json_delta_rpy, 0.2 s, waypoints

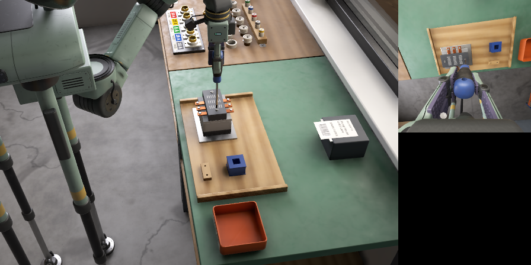R 567 -102 280, 0 0 -100, -27 -96 0, 31. Base. Camera 219 -1094 1012, 20 69 -69, 96 -30 -1

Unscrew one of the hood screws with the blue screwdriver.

{"arm": {"position": {"x": 0.5, "y": 0.7, "z": 0.3}, "rotation": {"roll": 0.0, "pitch": -0.2, "yaw": -12.4}, "grip": 0.18}}
